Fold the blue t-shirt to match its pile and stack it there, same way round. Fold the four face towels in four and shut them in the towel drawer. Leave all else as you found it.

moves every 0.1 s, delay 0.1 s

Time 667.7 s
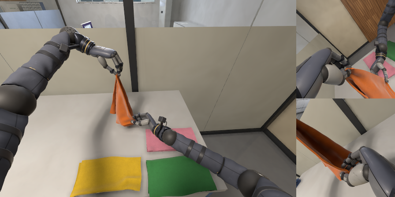C538 R481625361402517509510500600009t515536624i521560625m504559625r488559621l472561610e588616283 L465562376535594499406535505000t519454622i524442626m504448623r488450622l472448610e413551309 E500538

Rt501505499i500497500m500498500r500497500l500498500
Rt501510496i499494498m500497499
Rt503521491i499488496m500493498l500498500
Rt503523489i499487495m500493497r500498500
Rt503524488m501493497
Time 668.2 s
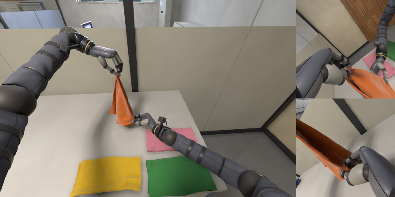C538 R481625361402517509510500600001t516541622i520557624m504557624r488555621l472558610e588616283 L465562376535594499406535505000t519454622i524442626m504448623r488450622l472448610e413551309 E500538

Rt503524488i500485494m501493497l501498500
Rr500499500
Rt503524488i499484493m500493497
Ri498483493m500493497r500499500l500499500
Rt502524488r500499500
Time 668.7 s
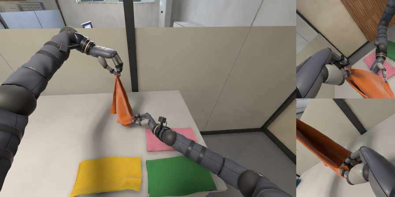C538 R481625361402517509510500600000t517543622i521558625m504555624r488553621l473555610e588616283 L465562376535594499406535505000t519454622i524442626m504448623r488450622l472448610e413551309 E500538

hold
Rl500499500
Rm501493497r500499500
hold
hold
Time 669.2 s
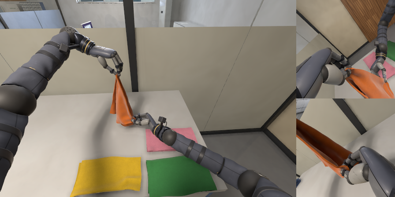C538 R481625361402517509510500600000t516544622i520558625m504555624r488552621l472554610e588616283 L465562376535594499406535505000t519454622i524442626m504448623r488450622l472448610e413551309 E500538

hold
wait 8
R500498499500502500500 L499499499
R500497499500504500500 L498499498500499500500
R500497498500506499500 L496498498500497500500
R500495498500508499500 L494497497500496500500
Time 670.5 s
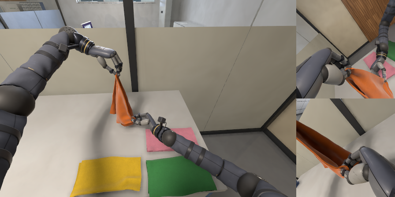C538 R481624361402518513514500599000t517544622i520559625m505555624r488551621l473554610e587618281 L465562376535594499406535503000t519454622i524442626m504448623r488450622l472448610e412551309 E500538

R500493498500510499500 L492496496499495500500
R501492497500512498500 L490496496499494500500
R501490497500513497500 L489496495500492500500
R501488497500512496500e485510492 L487496494499491500500
R501487498499509494500 L484496493499489500500
